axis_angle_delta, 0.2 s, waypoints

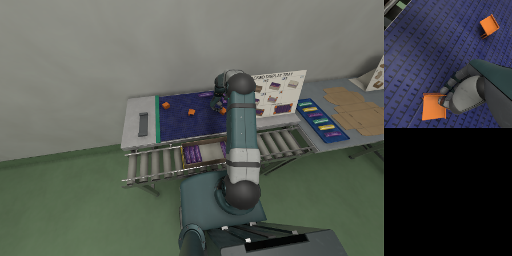R 633 -122 893, -8 -60 -80, 11 79 -60, 1, tips 15 38 123, 21 56 124, 4 52 125. Base. Head -7 56. Camera 11 164 1610, 56 -7 -83, -12 -99 0

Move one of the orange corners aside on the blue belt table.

position: 0.0 0.0 1.2; gripper: 0.0; thumb: 0.0 0.3 -0.1; index: 0.0 -0.2 -0.1; middle: 0.0 -0.2 -0.1
base: 0.0 0.0 0.0
